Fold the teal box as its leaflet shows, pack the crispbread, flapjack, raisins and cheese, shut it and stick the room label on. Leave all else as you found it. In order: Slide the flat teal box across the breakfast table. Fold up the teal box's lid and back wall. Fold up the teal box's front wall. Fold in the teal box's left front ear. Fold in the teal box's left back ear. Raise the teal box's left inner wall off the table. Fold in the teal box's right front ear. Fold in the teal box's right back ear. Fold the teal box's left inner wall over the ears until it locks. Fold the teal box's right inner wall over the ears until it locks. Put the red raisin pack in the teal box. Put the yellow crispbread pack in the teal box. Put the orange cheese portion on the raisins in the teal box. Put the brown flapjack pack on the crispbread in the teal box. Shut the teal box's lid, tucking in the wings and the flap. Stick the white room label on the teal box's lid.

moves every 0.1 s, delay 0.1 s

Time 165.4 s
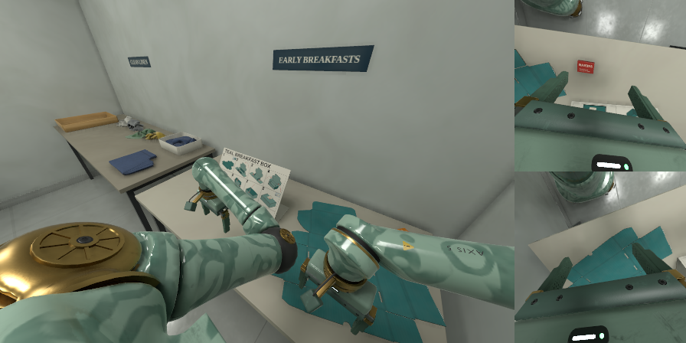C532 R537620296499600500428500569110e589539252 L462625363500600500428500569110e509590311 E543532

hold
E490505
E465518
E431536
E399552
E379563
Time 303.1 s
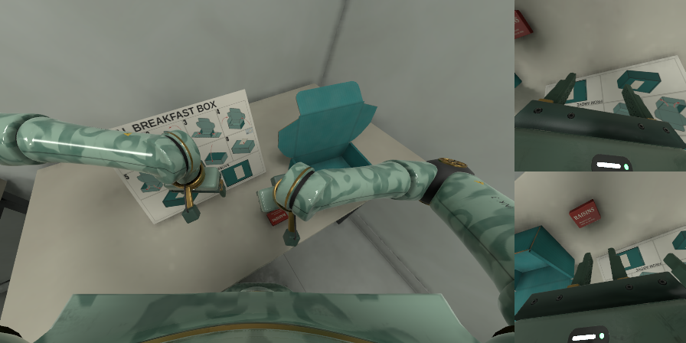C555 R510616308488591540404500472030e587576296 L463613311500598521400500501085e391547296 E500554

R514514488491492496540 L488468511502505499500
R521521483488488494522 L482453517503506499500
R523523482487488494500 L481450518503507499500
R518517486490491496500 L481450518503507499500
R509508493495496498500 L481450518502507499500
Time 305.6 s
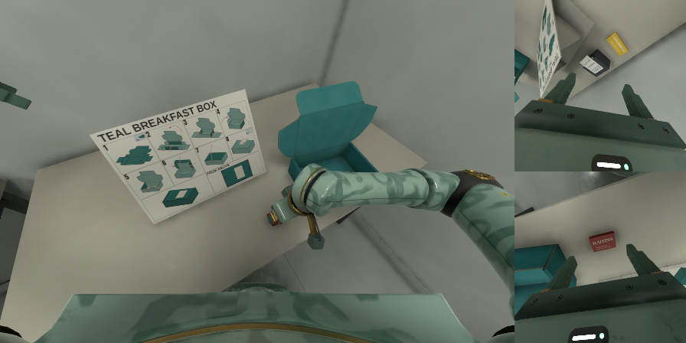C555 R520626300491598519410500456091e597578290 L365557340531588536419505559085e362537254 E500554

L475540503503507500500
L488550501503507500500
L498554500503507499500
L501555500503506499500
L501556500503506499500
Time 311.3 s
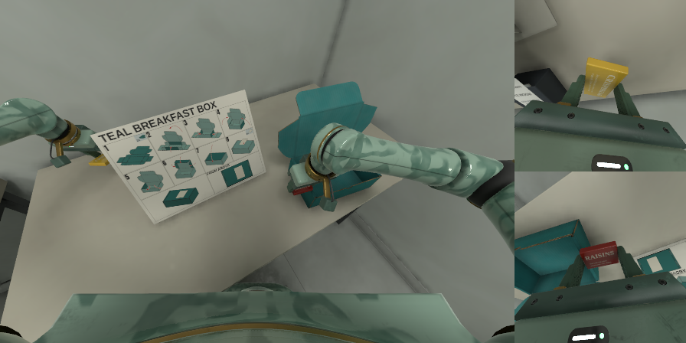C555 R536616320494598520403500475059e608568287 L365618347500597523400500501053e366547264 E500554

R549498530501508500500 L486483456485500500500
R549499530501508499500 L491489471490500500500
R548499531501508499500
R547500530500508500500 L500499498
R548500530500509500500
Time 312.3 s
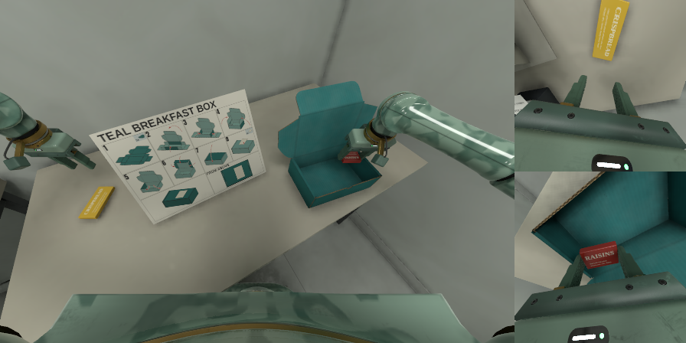C555 R578619345499598520400499499059e620564275 L361613335500600509400500501048e363544259 E500554

hold
hold
R504510502 L515483508500500500537
R507522504500501500500 L529466516501500500500
R506534504 L537457521
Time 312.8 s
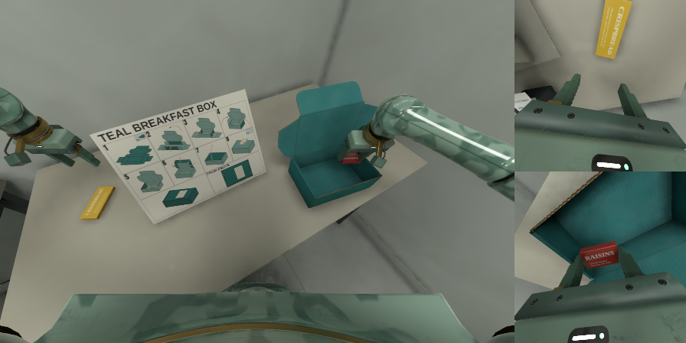C555 R579622346500598521400500499059e620564275 L365608337500600509400500501084e364544260 E500554

R502539502 L537458520
R499535500 L537459520501500500500
R499527500 L536459521
R500521500 L537459520
R500518500500500500515 L537459520
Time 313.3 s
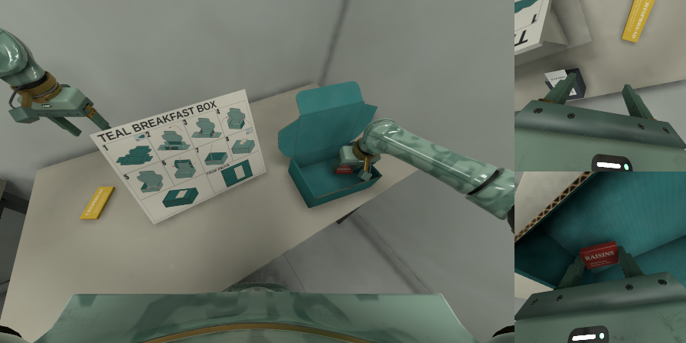C555 R580638347500598521400500500059e617571274 L384587348499599511400499500085e368538269 E500554

R500511500 L536459520501501499500
R500500499 L536459520e521477525
R500478498 L536458520501500500500
R500458499 L532458516501500500500
R501448499 L511467497502500500500
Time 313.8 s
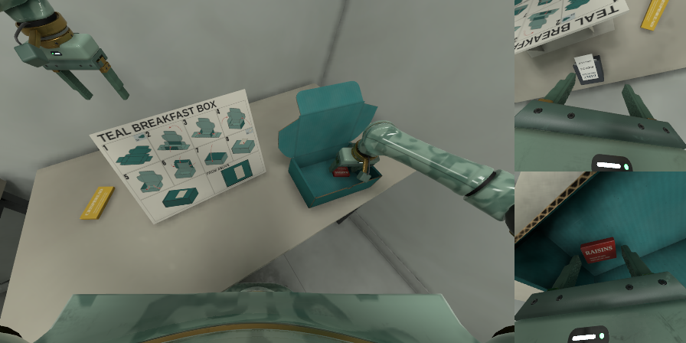C555 R580634346500598521400500500074e618570274 L404563359500599512400500501085e381525285 E500554

R503447498500500500521 L488475477
R517457497499500500500 L469487463
R533470497497500500500 L462495459501500500500
R546486498496500500500 L460500458
R551495498496500500500 L459501457
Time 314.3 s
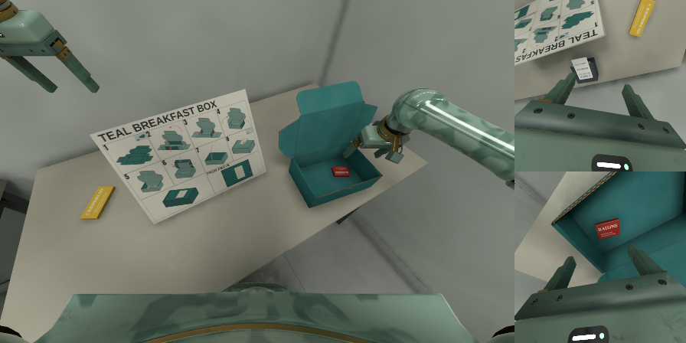C555 R589616346500598519400500500095e622562272 L393556345499599515400499501085e373525274 E500554

R554499498496500499500 L458501456500500499500
R554499498497500499500 L458501456501500499500
R554500498497500499500 L458500457
R554500497497500499500 L459502457500500501500
R554499498497500499500 L462511460
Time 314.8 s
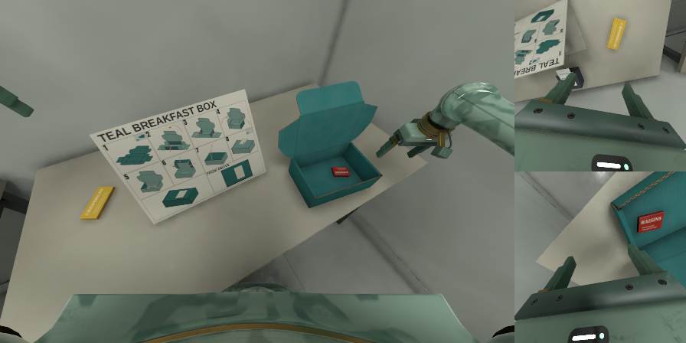C555 R619616344500599512400500500095e627558266 L370557321500599517400500501085e361534247 E500554

R551499498497500500500 L466524465500500500500
R532500499 L478540478
R512500499499500499500 L490552490501500500500
L497558497
Re500499500 L499558498e501513484
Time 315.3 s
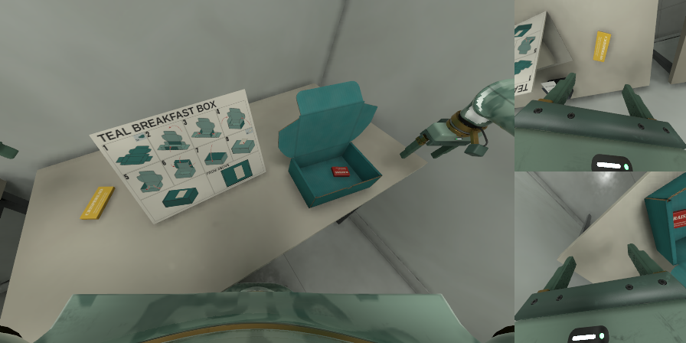C555 R633616343499600508400500500095e627557267 L360575312500598518400500501085e359542233 E500554

L500558498501500500500
L501557499502500500500
L500559499
L500558500502500500500
L500559499
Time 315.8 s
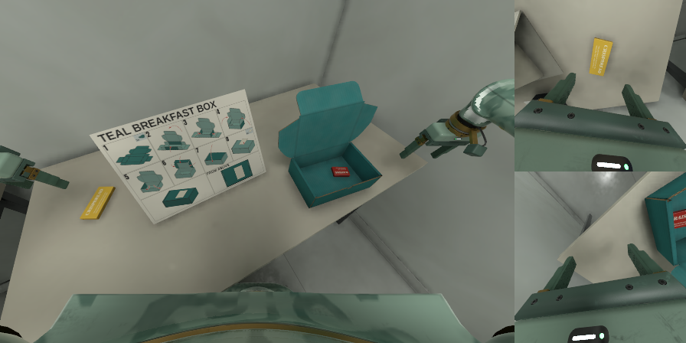C555 R633616343500600508400500500095e627557267 L360605312500598519400500501085e359546228 E500554

L500555499
L500535499
hold
L500500499501500500500
hold
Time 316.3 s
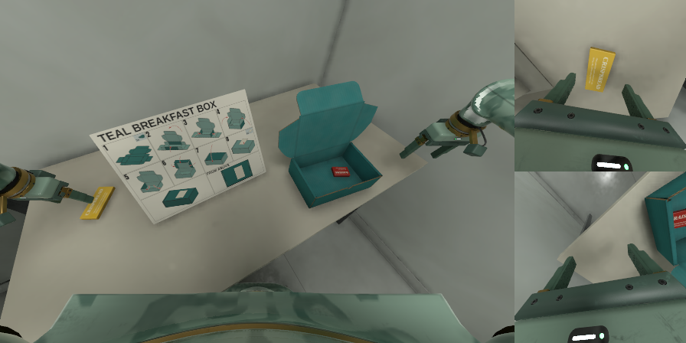C555 R633616343500600508400500500095e627557267 L360623311500598520400500501085e359545232 E500554

L500502502
L501516510501500500500
L502530516
L502533515
L502528510
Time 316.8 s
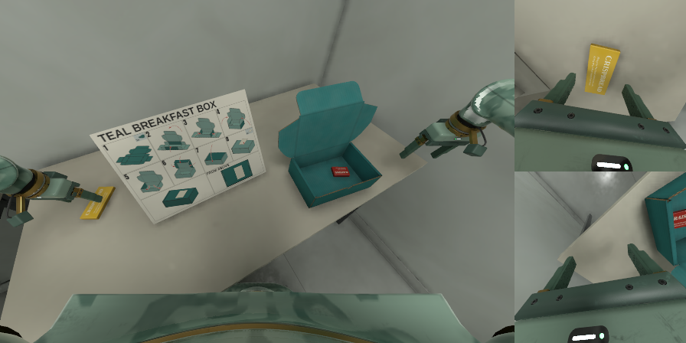C555 R633616343500600508400500500095e627557267 L361633316500598521400500501085e360544241 E500554

L501523505
L500519503
L500512501
hold
hold
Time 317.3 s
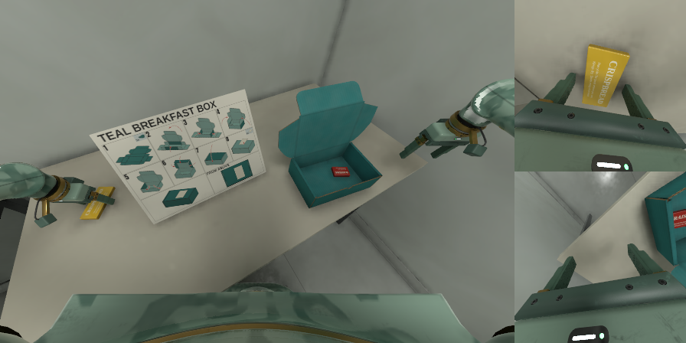C555 R633616343500600508400500500095e627557267 L361641318500598521400500501085e360545247 E500554

L500499499501501500463
hold
L500499500500500500500
hold
hold
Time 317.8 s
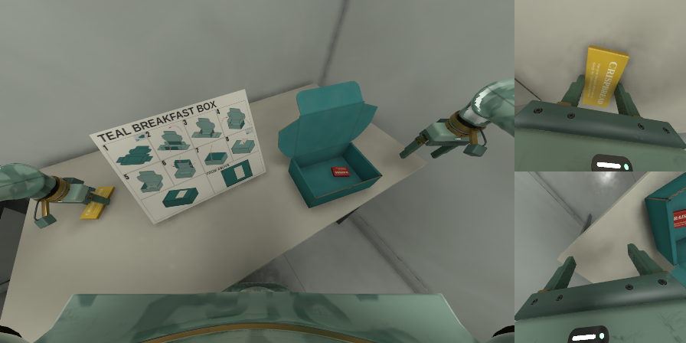C555 R633616343500600509400500500095e627557267 L361641318501598522400500502053e360545247 E500554

hold
L500487499
L500473500
L500466500
L500468500
L500480500
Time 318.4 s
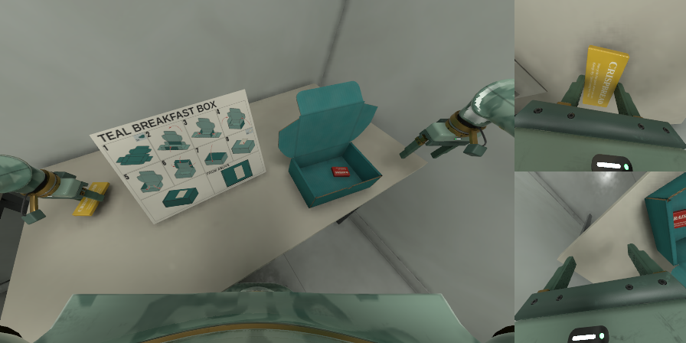C555 R633616343500600509400500500095e627557267 L361630318500598522400500502053e359544240 E500554

L500492500
hold
hold
B500498502
B501493508
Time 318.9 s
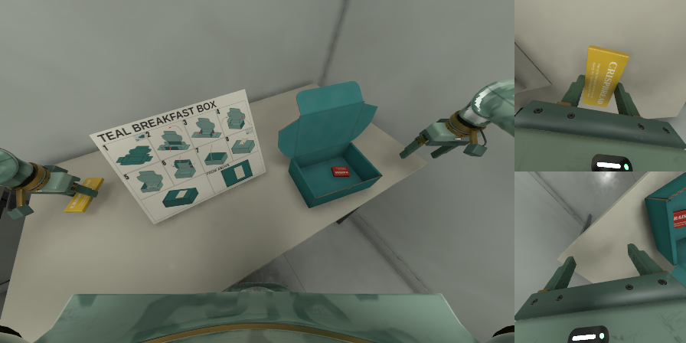C555 R633616343500600508400500500095e627557267 L361627318501598522400500502053e360544240 E500554

B502485516
B504476524
B506468533
B507461542
B508455548
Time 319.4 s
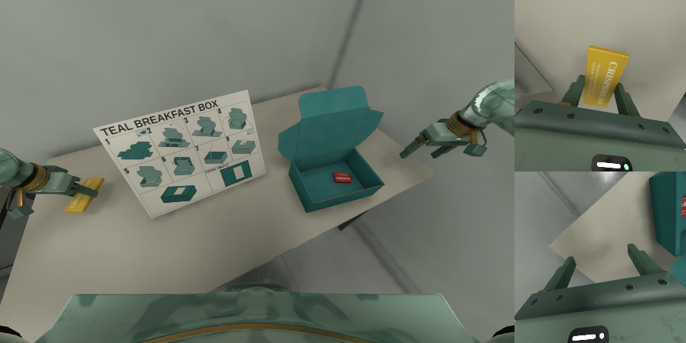C555 R633616343500600509400500500095e626557265 L361627318500598522400500502053e358544242 E500555

B510448555
B511442561
B512438566
B513435569
B515432572
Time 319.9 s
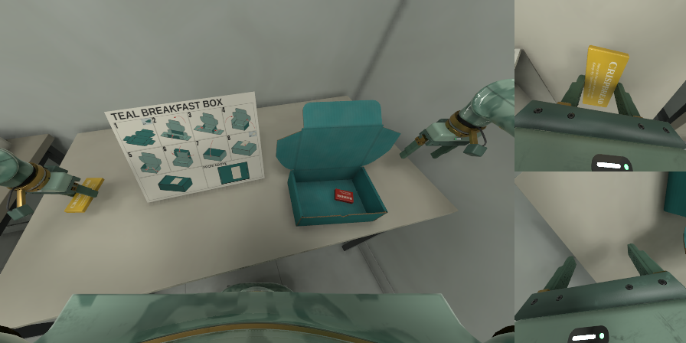C555 R633616343500600509400500500095e627557267 L361627318500598522400500502053e359544240 E500555

B515431573
B515430574
B514430574
B514433571
B513435569
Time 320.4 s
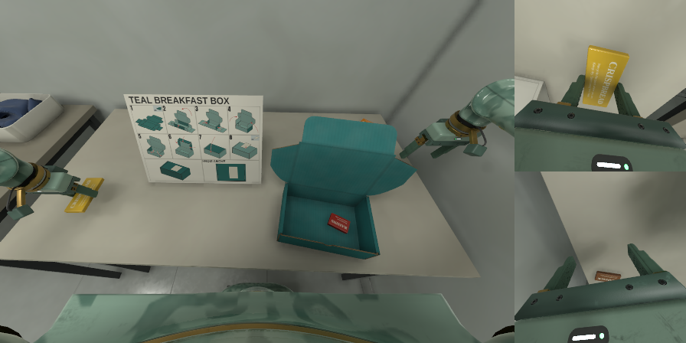C555 R633616343500600508400500500095e624557263 L361627318500598522400500502053e356544243 E500554

B512439564
B511444559
B510449554
B508456547
B506463539
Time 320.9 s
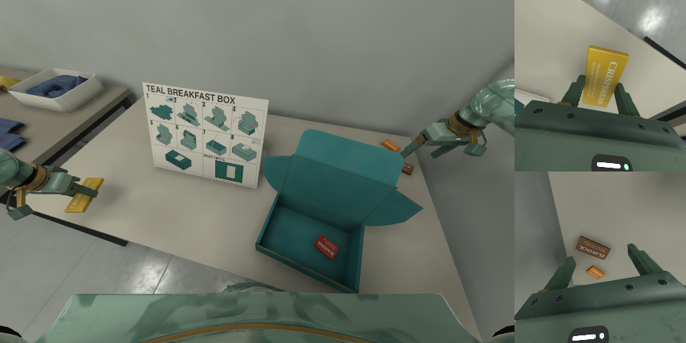C555 R633616343500600508400500500095e625557264 L361627318500598522400500502053e357544242 E500554

L499500499 B505470531
B504478523
B502486514
hold
hold
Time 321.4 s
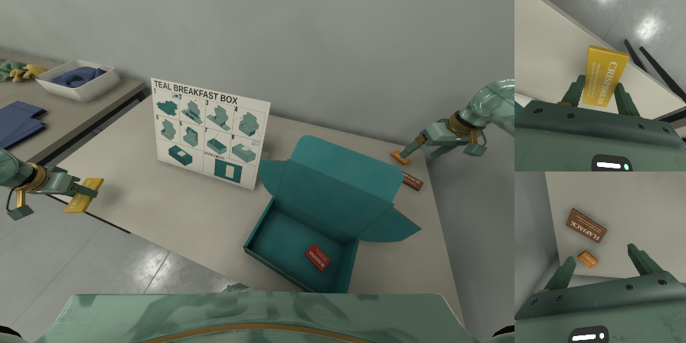C555 R633616343500600508400500500095e626557266 L361627318500598522400500502053e359544239 E500554

hold
hold
hold
hold
hold
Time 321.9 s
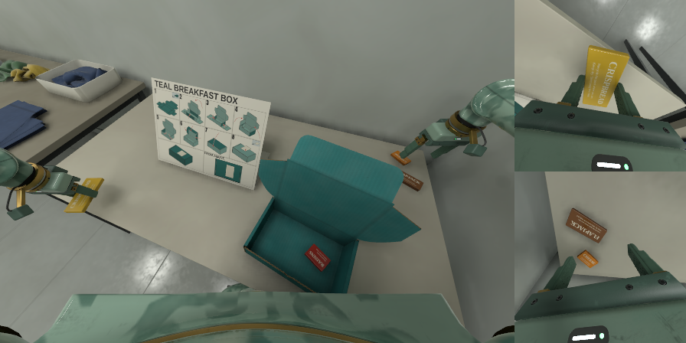C555 R633616343500600509400500500095e627557267 L361627318500598522400500502053e359544240 E500554

R501501503503507499500 L522497499
R502504507505514497500 L545494499500501500500
R504505508506517497500 L557492499499501500500
R503505508506517497500 L556493499
R503505508506517497500 L555493499499501500500
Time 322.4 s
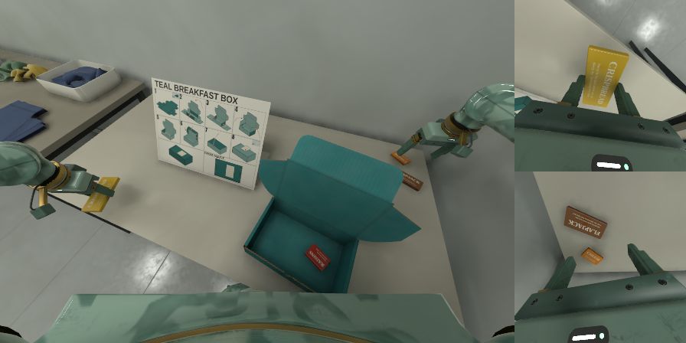C555 R634618347507599515402504522095e627558266 L382624318500598521400500502053e360544242 E500554

R503505508506517497500 L555493498
R503504508506517497500 L556493498499501499500
R503504508506517496500 L556493499499501499500e507493533
R502505508507517496500 L556493499
R503505508506516497500 L555493499499501500500
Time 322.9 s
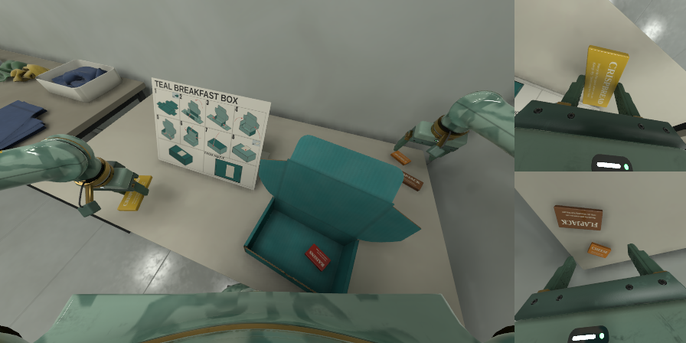C555 R636620350519596521413507548095e626559267 L408621317500598520400500504053e362542253 E500554

R503505508506517497500 L556493498
R503504508506517497500 L556493498499502499500
R503505508506517496500 L555493498
R503505508506517496500 L555493499e533491547
R503505508506517497500 L556493499500501500500
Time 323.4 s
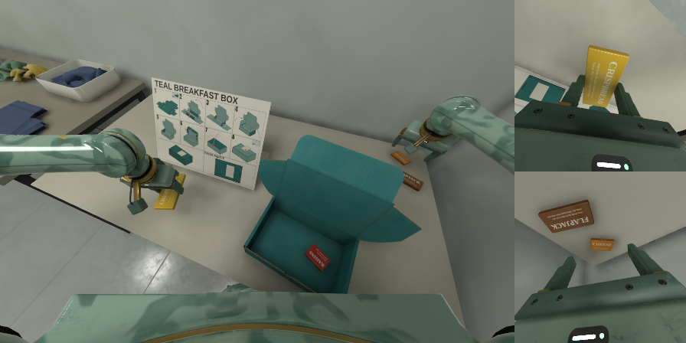C555 R638623355534591523434505575095e623563271 L439618316501598519400500506053e376538281 E500554

R504504508506517497500 L556493498499501500500
R503504508506517496500 L555493498
R502504507506515496500 L555493499499501499500
R501503505504510498500 L555492499
L552493499
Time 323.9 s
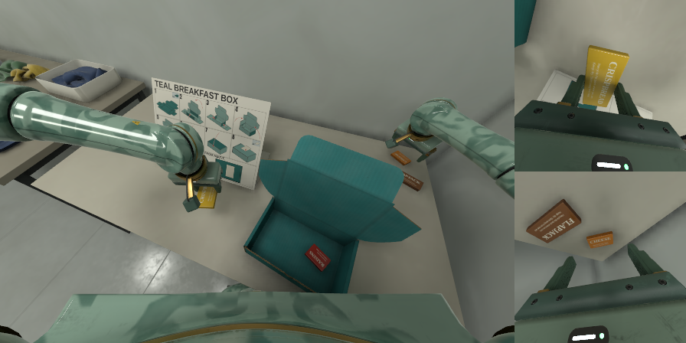C555 R639626359545587521457500590095e618566276 L468614316501598517400500507053e400534301 E500554

L533495499500501499500
L512498499
R499498499
L498499499500500500500
L500499500
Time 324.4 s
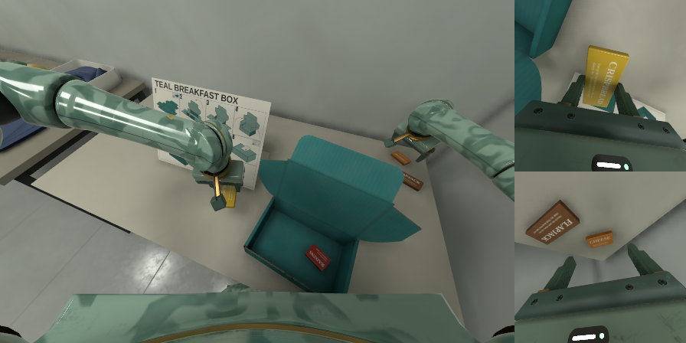C555 R639626359545587521457500590095e619566276 L477613315502598517400500508053e408533305 E500554

hold
R502502500
R510514505500498500500
R519527509501497500500
R520531510501497500500
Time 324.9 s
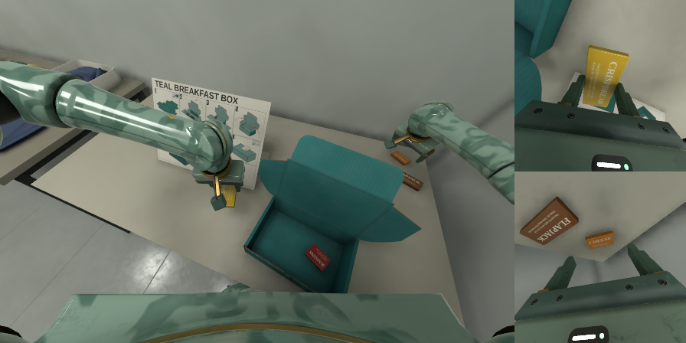C555 R643631361544587522455500590095e616568278 L477613315501598517400500508053e408533305 E500554

R516527508
R510522505
R506519503
R503512502
hold
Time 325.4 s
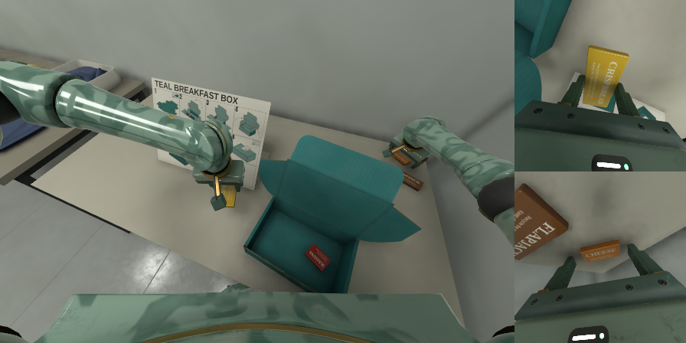C555 R649643363544587523454500589095e609572283 L477613315501598517400500508053e408533305 E500554

R500500500500500499464
hold
hold
hold
hold
R500499500501500500494
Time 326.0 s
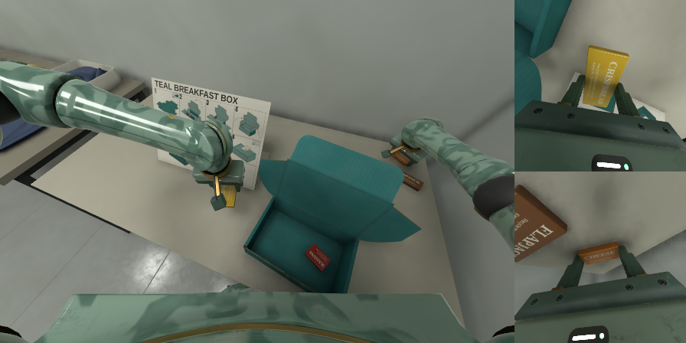C555 R649643363545586523454501589064e609572284 L477613315501598517400500508053e408533305 E500554

hold
hold
R500491500498492501500
R500483499496485503500
R501478499495483503500
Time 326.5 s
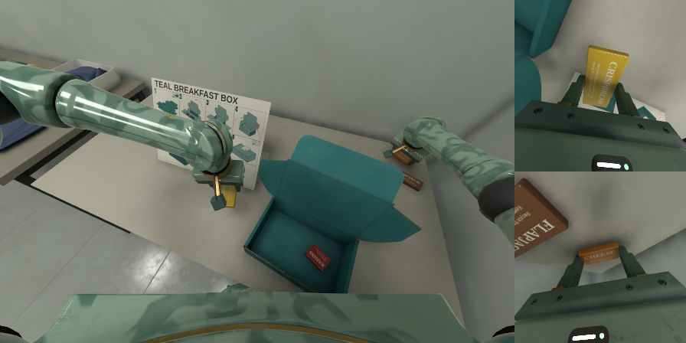C555 R649641363542587525448501585064e610571283 L477613315501599517400500508053e408533305 E500554

R500478498495483503500
R497480498494482503500
R496483496494482503500e510488494
R494484494495483503500
R492486492495483503500
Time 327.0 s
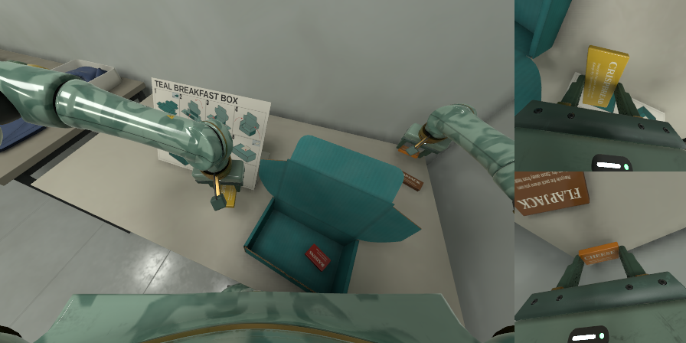C555 R647630362527592527422505562064e618565277 L477613315501599517400500508053e408533305 E500554

R489489489494483503500
R487491488494483503500
R485492487495482503500
R486492487495483503500
R486492487494483504500
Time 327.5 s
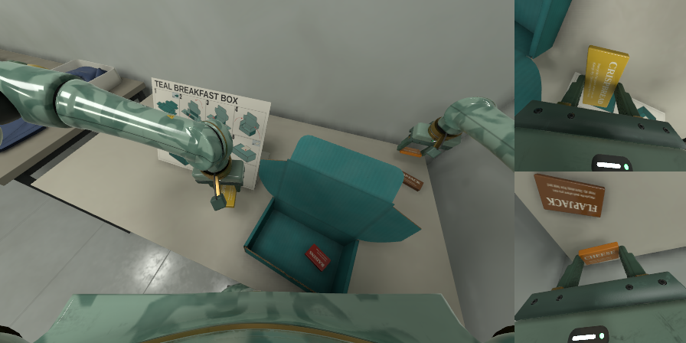C555 R641626357515596525407504537064e622563273 L477613315501599517400500508053e408533305 E500554

R484491486494483504500
R479489482495485503500
R472486476496487502500
R466483471496489502500
R465482470496491502500
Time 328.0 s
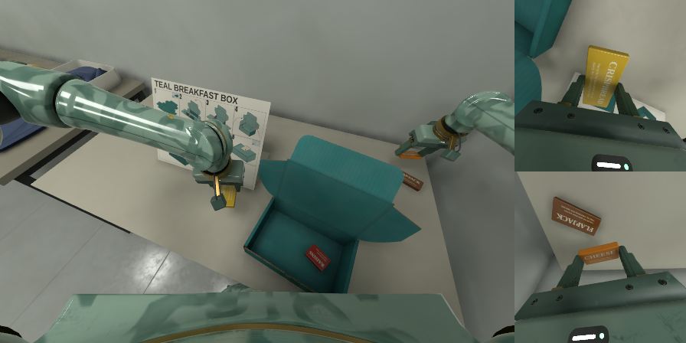C555 R628619346503598519400501509064e628558264 L477613315501599517400500508053e408533305 E500554

R477488480
R490496491
R498500498499500501500
R500500500
hold
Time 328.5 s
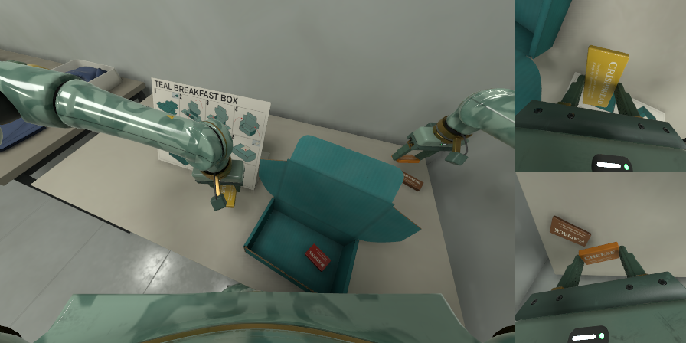C555 R622616341501599517400500505064e630556261 L477613315501599517400500508053e408533305 E500554

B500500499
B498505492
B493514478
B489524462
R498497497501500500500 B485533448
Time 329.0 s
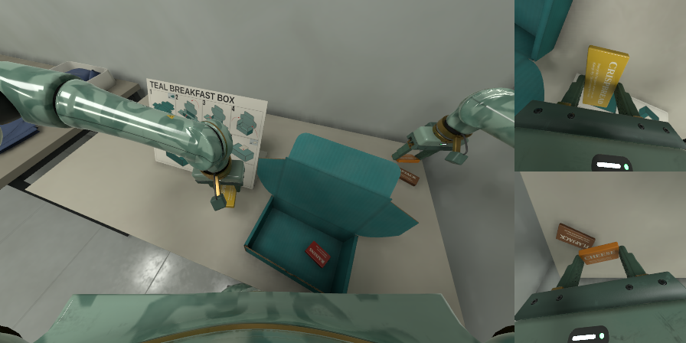C555 R622616342501599516400500505064e629556260 L477613315501599517400500508053e408533305 E500554

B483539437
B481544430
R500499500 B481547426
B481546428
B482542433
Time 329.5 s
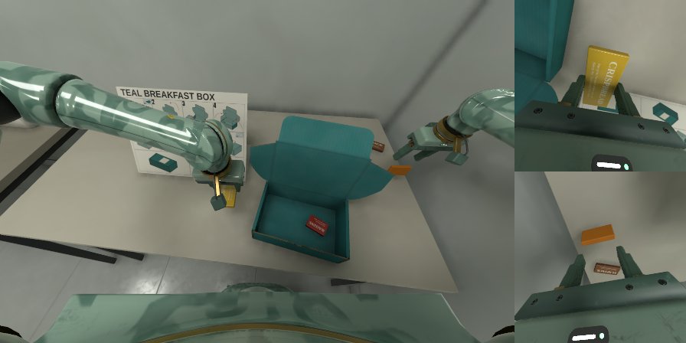C555 R622616342500599517400500505058e631556265 L477613316501598517400500508053e408533304 E500555

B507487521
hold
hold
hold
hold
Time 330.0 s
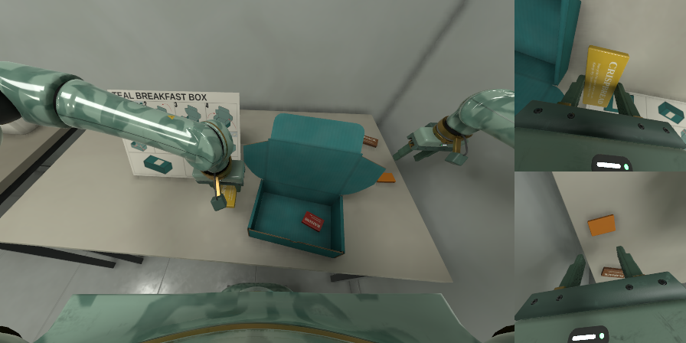C555 R621618341499599517400498505058e625556258 L475613315500599517400499508053e404533304 E500554

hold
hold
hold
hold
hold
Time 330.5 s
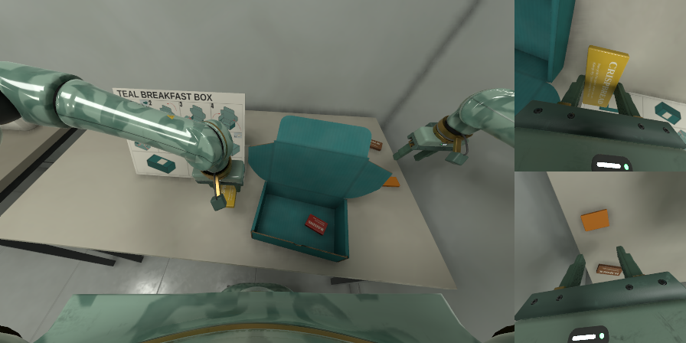C555 R622616341500599517400500505058e630556260 L477613315501599517400500508053e408533305 E500554

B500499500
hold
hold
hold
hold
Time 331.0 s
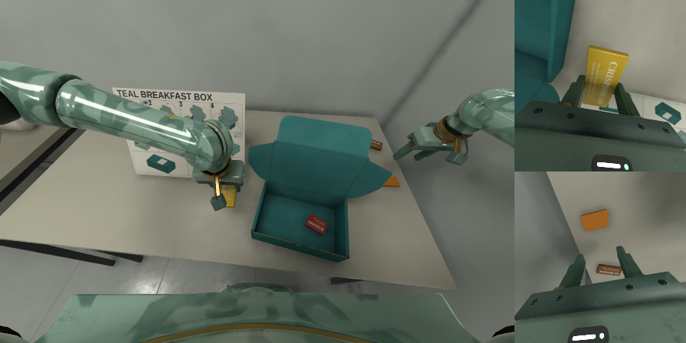C555 R622616341500599517400500505058e630556260 L477613315501599517400500508053e408533305 E500554

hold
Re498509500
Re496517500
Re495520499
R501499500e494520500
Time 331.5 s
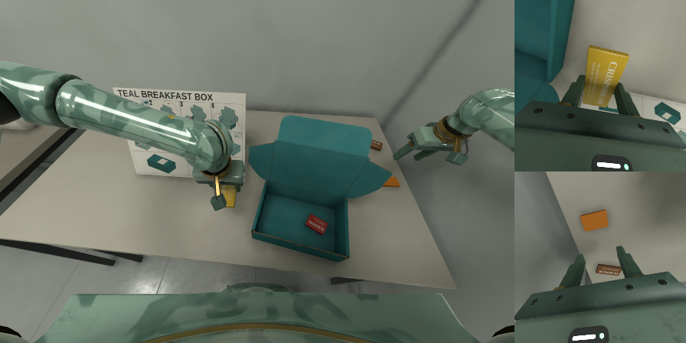C555 R622616342500599517400499504058e629562260 L477613315501599517400500508053e408533305 E500554

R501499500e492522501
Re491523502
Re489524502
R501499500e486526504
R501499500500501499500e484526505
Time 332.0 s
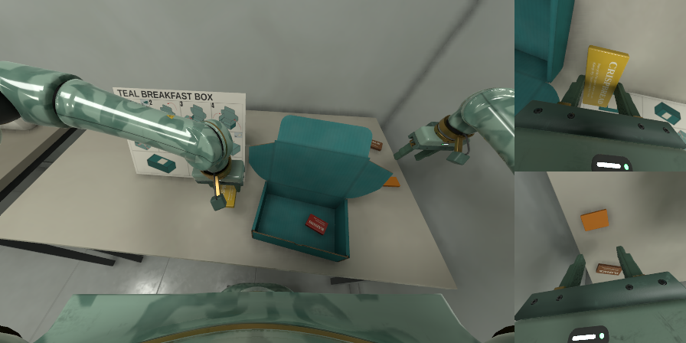C555 R622616342500599517400499504058e623574261 L477613315501598517400500508053e408533305 E500554

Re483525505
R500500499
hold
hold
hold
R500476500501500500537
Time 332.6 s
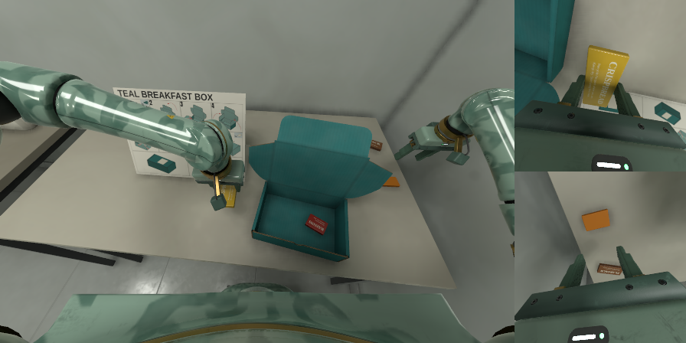C555 R622616341501599517400500505058e619580263 L477613315501598517400500508053e408533305 E500554

R500453500e509478508
R500441500500500500500e510470512
R498443500e508468514
R492446508e503468519
R484454517499500500500
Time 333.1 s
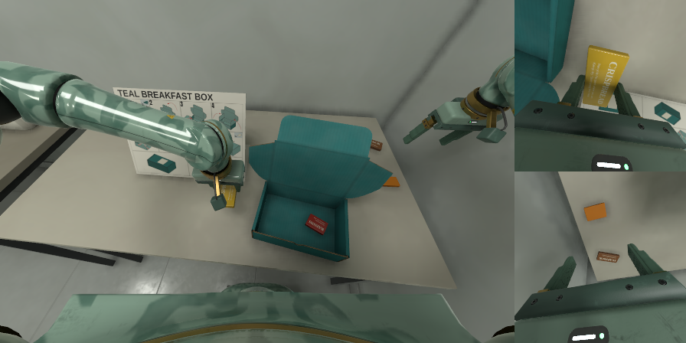C555 R622595342501598517400500505095e623569266 L477613315501598517400500508053e408533305 E500555

R473471529e485477535
R465487539
R461497543500500501500
R461500543
R466508536
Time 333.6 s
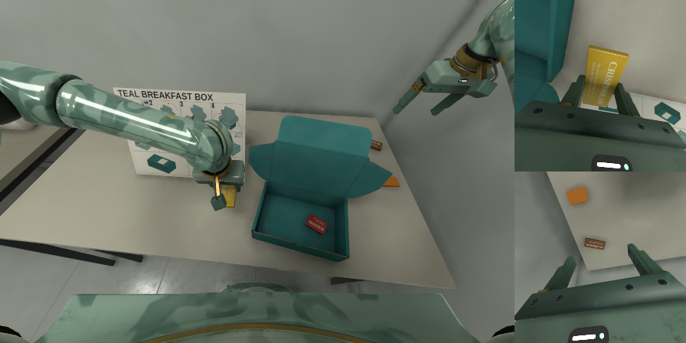C555 R606582360500599516400499505095e609558289 L477613315501598517400500508053e408533305 E500554

R475518523
R495529499
R514536476500500500500
R525539463
R526539462500500500500e527527458
